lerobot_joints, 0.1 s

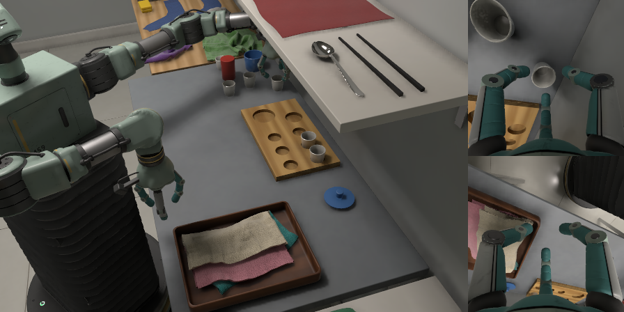R joints 105 5 -94 89 -109 105 90, 461 60 114, 0 0 -100, -76 65 0, 50, tips 0 -33 147, 29 16 146, -29 17 146. L joints 108 92 -99 61 -143 116 34, 273 793 68, -4 17 -99, -25 95 17, 60, tips 0 38 147, 33 -19 147, -33 -19 147. Torso joints 242. Base. Camera 1114 -369 899, -52 55 -65, 76 64 -6
{"right_j1.pos": 104.6, "right_j2.pos": 4.5, "right_j3.pos": -94.4, "right_j4.pos": 88.7, "right_j5.pos": -108.7, "right_j6.pos": 105.4, "right_j7.pos": 90.1, "right_grip.pos": 35, "right_thumb_x.pos": 0.0, "right_thumb_y.pos": -33.2, "right_thumb_z.pos": 146.7, "right_index_x.pos": 28.6, "right_index_y.pos": 16.4, "right_index_z.pos": 146.3, "right_middle_x.pos": -29.1, "right_middle_y.pos": 16.5, "right_middle_z.pos": 146.2, "left_j1.pos": 107.9, "left_j2.pos": 91.8, "left_j3.pos": -98.6, "left_j4.pos": 60.9, "left_j5.pos": -143.3, "left_j6.pos": 116.2, "left_j7.pos": 33.9, "left_grip.pos": 42, "left_thumb_x.pos": 0.0, "left_thumb_y.pos": 38.1, "left_thumb_z.pos": 146.7, "left_index_x.pos": 32.7, "left_index_y.pos": -19.3, "left_index_z.pos": 146.7, "left_middle_x.pos": -32.6, "left_middle_y.pos": -19.2, "left_middle_z.pos": 146.8, "t1.pos": 242.5, "forward.pos": 0.0, "left.pos": 0.0, "turn_left.pos": 0.0}

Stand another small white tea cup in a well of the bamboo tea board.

{"right_j1.pos": 104.6, "right_j2.pos": 4.5, "right_j3.pos": -94.4, "right_j4.pos": 88.6, "right_j5.pos": -108.7, "right_j6.pos": 105.4, "right_j7.pos": 90.1, "right_grip.pos": 36, "right_thumb_x.pos": 0.0, "right_thumb_y.pos": -33.3, "right_thumb_z.pos": 146.2, "right_index_x.pos": 28.3, "right_index_y.pos": 16.4, "right_index_z.pos": 146.3, "right_middle_x.pos": -29.0, "right_middle_y.pos": 16.5, "right_middle_z.pos": 146.2, "left_j1.pos": 106.3, "left_j2.pos": 92.1, "left_j3.pos": -100.3, "left_j4.pos": 60.9, "left_j5.pos": -139.4, "left_j6.pos": 112.0, "left_j7.pos": 36.5, "left_grip.pos": 42, "left_thumb_x.pos": 0.0, "left_thumb_y.pos": 37.5, "left_thumb_z.pos": 146.7, "left_index_x.pos": 33.1, "left_index_y.pos": -19.5, "left_index_z.pos": 146.6, "left_middle_x.pos": -33.0, "left_middle_y.pos": -19.4, "left_middle_z.pos": 146.7, "t1.pos": 242.5, "forward.pos": 0.0, "left.pos": 0.0, "turn_left.pos": 0.0}
